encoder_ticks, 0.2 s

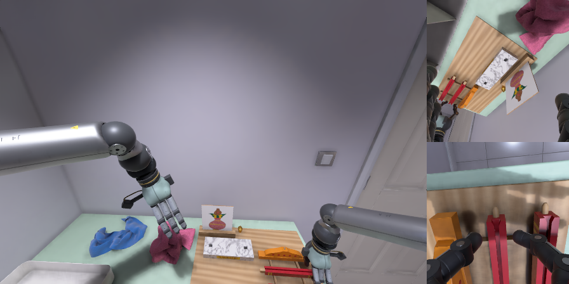R joints 92 68 -124 94 -58 -2 -53, 452 -469 56, 0 0 -100, -98 19 0, 34, tips 0 -27 145, 23 97 134, 0 24 146, -23 100 132. L joints 123 34 -107 107 -65 25 7, 531 81 385, 10 -28 -96, 95 33 0, 126, tips 0 76 145, 23 -74 147, 0 -74 147, -23 -74 147. Torso joints 776. Base. Camera 147 -14 782, 92 -12 -36, -13 -99 0
3092,2823,641,3121,1389,2030,1441,34,0,-27,145,23,97,134,0,24,146,-23,100,132,3445,2439,826,3264,1306,2333,2128,126,0,76,145,23,-74,147,0,-74,147,-23,-74,147,776,0,0,2048

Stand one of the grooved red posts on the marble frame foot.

3060,2818,664,3109,1395,2020,1436,34,0,-27,146,23,101,130,0,25,146,-23,104,128,3449,2439,828,3263,1303,2338,2127,126,0,76,145,23,-74,147,0,-74,147,-23,-74,147,772,0,0,2048
